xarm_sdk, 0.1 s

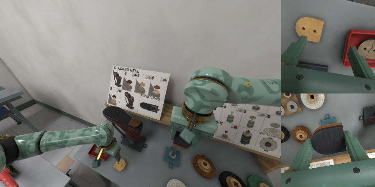R 334 -134 327, 0 0 -100, 34 94 0, 57. L 371 174 73, 1 -1 -100, 37 93 0, 78. Base. Head 3 34. Camera 144 4 644, 83 4 -56, 5 -100 0
right.set_servo_cartesian([334.0, -133.7, 327.1, 179.9, 0.1, 160.3])
right.set_gripper_position(438)
left.set_servo_cartesian([371.2, 174.1, 72.7, -179.7, 0.6, 158.2])
left.set_gripper_position(601)
base.move(0.0, 0.0, 0.0)
head.move(2.9, 34.1)

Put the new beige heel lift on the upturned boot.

right.set_servo_cartesian([334.0, -133.7, 327.3, 179.8, 0.1, 160.3])
right.set_gripper_position(325)
left.set_servo_cartesian([353.3, 143.1, 59.2, -179.5, 0.2, 157.7])
base.move(0.1, 0.0, 0.0)
